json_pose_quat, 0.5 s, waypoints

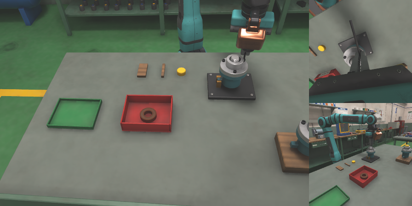R 453 180 139, 1 0 -100, 10 100 0, 4. Camera 1178 55 662, -67 -16 -73, -16 98 -7
{"arm": {"position": [0.453, 0.180, 0.139], "rotation": [0.004, 0.048, 0.999, 0.000], "gripper": 0.004}}

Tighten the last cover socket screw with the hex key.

{"arm": {"position": [0.455, 0.184, 0.138], "rotation": [0.005, 0.614, 0.789, -0.003], "gripper": 0.000}}
